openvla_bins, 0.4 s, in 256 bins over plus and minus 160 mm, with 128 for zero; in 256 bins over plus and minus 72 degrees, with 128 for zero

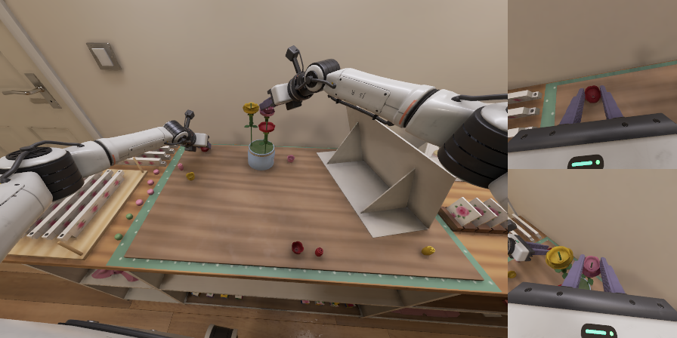R 52 -236 626, -40 -8 91, 87 -34 36, 37. L -236 -111 802, 7 2 100, 100 7 -7, 38. Base. Camera 520, 0 -72 -69

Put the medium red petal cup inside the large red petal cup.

128 129 129 128 128 128 102 128 128 128 128 128 128 61 128 128 128
